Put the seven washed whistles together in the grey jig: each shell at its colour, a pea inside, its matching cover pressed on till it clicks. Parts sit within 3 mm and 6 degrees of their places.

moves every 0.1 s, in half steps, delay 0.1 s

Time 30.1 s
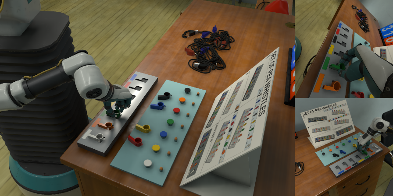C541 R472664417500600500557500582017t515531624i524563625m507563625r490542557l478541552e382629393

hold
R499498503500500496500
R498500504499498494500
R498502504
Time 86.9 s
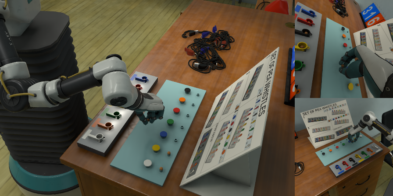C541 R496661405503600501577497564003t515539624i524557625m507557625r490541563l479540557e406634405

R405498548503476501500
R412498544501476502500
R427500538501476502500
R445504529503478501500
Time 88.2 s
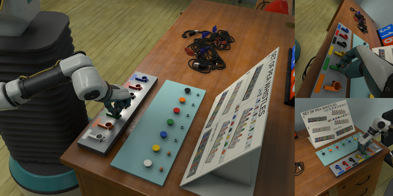C541 R471664417501600503557497582003t515539624i524557625m507557625r490541563l479540557e381626390

Rt500496500i500505500m500505500
Rt500492500i500507500m500507500r500500501l500500501
R501494502t500494500i500504500m500505500r500500502
R507488496l500500502
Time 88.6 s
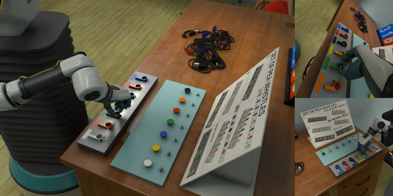C541 R472664417501600503557497582014t515533624i524562625m507562625r490541563l479540557e381626391

R515482486500504500500m500500501r500500502
R534484471500516500500r500499501l500499501
R551490456500526500500r500499501
R566496446499530498500l500499501
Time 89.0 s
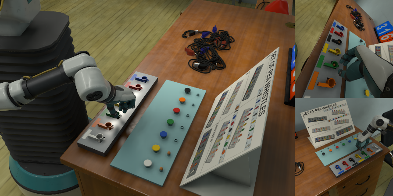C541 R476662413502600503562497578017t515531624i524563625m507563626r490540565l479540559e383626391

R574496436499532498500
R576496432499532498500
R576496432500532500500
R577496434498532501500
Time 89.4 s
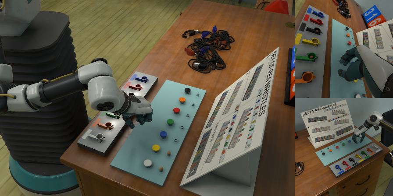C541 R491662399502600503578496563017t515531624i524563625m507563626r490540566l478539560e395630396

R577496434497532499500
R574498436497532499500
R567500440497532499500
R555506452497530499500
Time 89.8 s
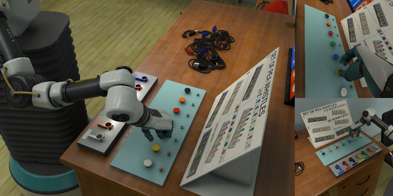C541 R507662386502600502590497544017t515531624i524563625m507563626r490540566l478539560e411629403

R538512466496526498500
R523516480496520498500
R509514492499514498500
R502506499499508498500
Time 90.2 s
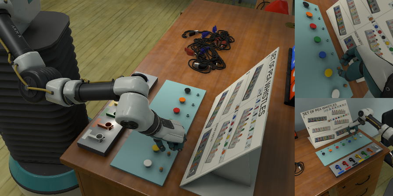C541 R514665379502600501596497529017t515531624i524563625m507563626r490540566l478539560e421626407

R498500501
hold
hold
R498506501500502500500
R498514501500504500500
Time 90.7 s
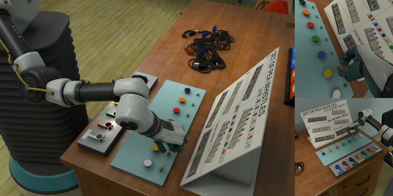C541 R514666379503600501596497527017t515531624i524563625m507563626r490540566l478539560e420627408

R498518501500504500500
R498516501
R498510504
R498504504t500505500i500496501m500494500
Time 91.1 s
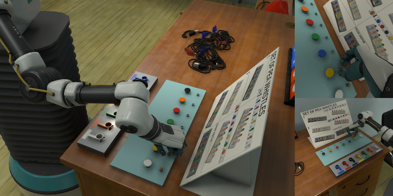C541 R515670379503600501597497524017t515531624i524563625m507563626r490540566l478539560e420627408

R498498504499498498500
R498498501499496498500t500505500i500495500m500494500
R498496501t500501499i499498499m500498499
Rt500503499i499497499m500498499r500500499l501500499
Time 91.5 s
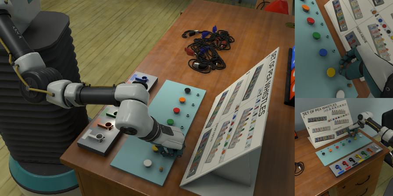C541 R515671379504600501597496526007t515535624i524559626m507557626r490540566l478539560e420628409

Rt500502500i500498500m500499500r499500500l501500500
R497492502t500502500i500499500m500499500r500500499l500500499
R497480502498498501500r500501499l500501499
R491466505498494501500t500502499i500498499m500498499r500501498l500501498
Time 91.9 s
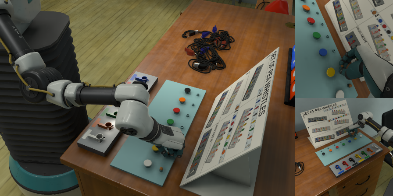C541 R515671379504600501596496526004t515537624i524557625m507556625r490540565l479539559e420628408

R476454514500482500500
R452454525500468500500r500500498
R428466535500462500500l500500499
R412480544501460502500
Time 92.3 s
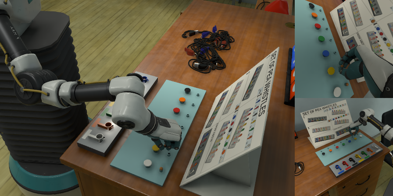C541 R510664381503600500593497537003t515537624i524556625m507555625r490541563l479540557e416627405

R405492551503460501500
R404494554503458501500
R401496553503458501500
R403496552501460502500
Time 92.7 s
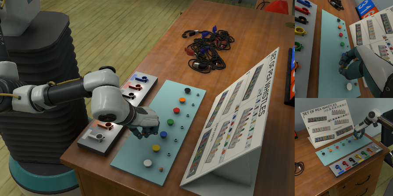C541 R492661390503600501579497561003t515537624i524556625m507555625r490541562l478540557e398627394

R406498550501460502500
R416498547503460501500
R430500539503462501500
R445502529503466501500
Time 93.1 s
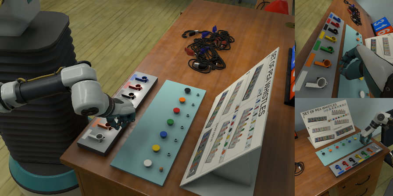C541 R474662400502600502559497581003t515537624i524556625m507555625r490541562l478540557e382616384

R465506520501474502500
R481508511501482502500
R492504507
R495500503
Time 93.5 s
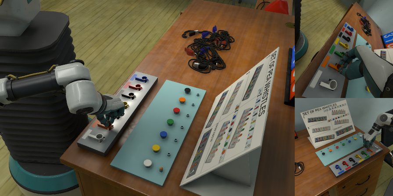C541 R466663404502600503543497590003t515537624i524556625m507555625r490541562l478540557e379613382

hold
hold
hold
R501498502i500499500m500500501
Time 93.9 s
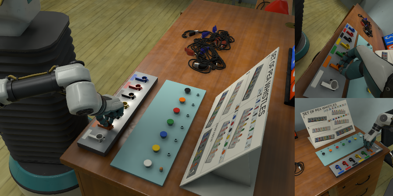C541 R466663404501600503542497591003t515537624i524556625m507555625r490541562l478540557e379613382

R500500500t500499500i500499500m500499500
Rt500498500i500502500m500502500
R498498501t500496500i500505500m500505499
Rt500496500
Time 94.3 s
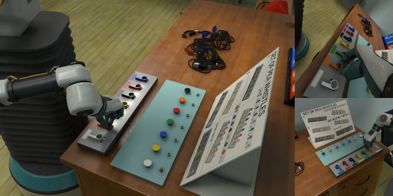C541 R466664404501600503542497591006t515536624i524557625m507555625r490541562l478540557e379613382

R499494503i500504500m500506500r500500501l500500501
R505488497500502500500t500498500r500500502
R515482486500506500500t500498500i500502500l500500502
R531484473500518500500r500500502
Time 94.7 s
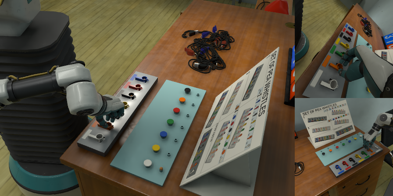C541 R467663403501600503543497590015t515532624i524562625m507562625r490540564l478540558e379613382

R544490460500532500500r500500502
R554494450500540500500
R560496444499540498500l501499501
R562496443497542499500m500501500
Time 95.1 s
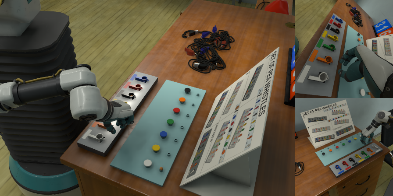C541 R476661394502600503561496579017t515531624i524563625m507562625r490540566l478540559e383616384

R563498445497542499500
R563496445499542498500
R564496442499540498500
R564496442497542499500
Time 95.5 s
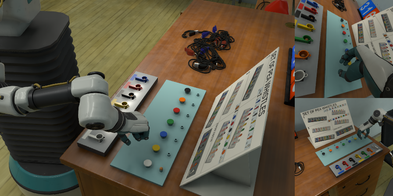C541 R489662383503600503581496558017t515531624i524563625m507563625r490540566l479539560e393622389

R562496443497542499500
R559498447497542499500
R554500450497540499500
R544506460497538499500
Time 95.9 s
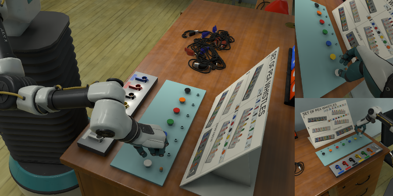C541 R502662371503600502594497533017t515531624i524563625m507563625r490540566l479539560e406624396

R533512469497536499500
R519516482497528499500
R508512491497518499500
R502506499
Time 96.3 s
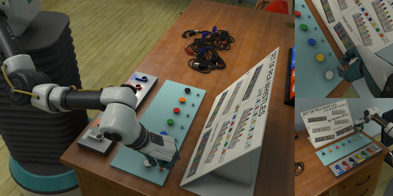C541 R508665365503600501599497512017t515531624i524563625m507563625r490540566l479539560e414624400

hold
hold
hold
R498504501500502500500
R497514502501504497500
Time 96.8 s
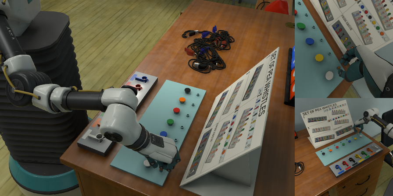C541 R508666365503600500600497510017t515531624i524563625m507563625r490540566l479539560e414625401

R497518502501504497500
R497516502
R498510501
R499504503t500503500i499496500m500496500
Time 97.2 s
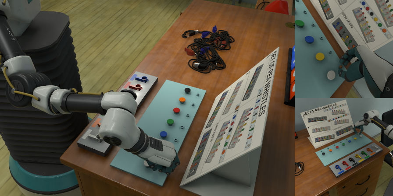C541 R508670365504600501600496507017t515531624i524563625m507563625r490540566l479539560e414626402

R499498503500498500500
R498498504500496500500i500496500m500496500
Rt500503500i500496500m500496500
Ri500496500m500496500
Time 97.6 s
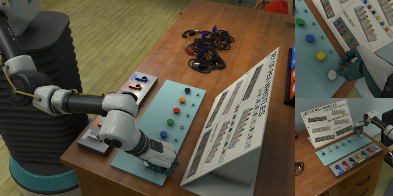C541 R508671365504600501600496509011t515533624i524559625m507560625r490540566l479539560e414626402

Rt500503500
R498492501t500503500
R497482502498498501500t499500500
R495468503498492501500t500500499r500500498l500500499
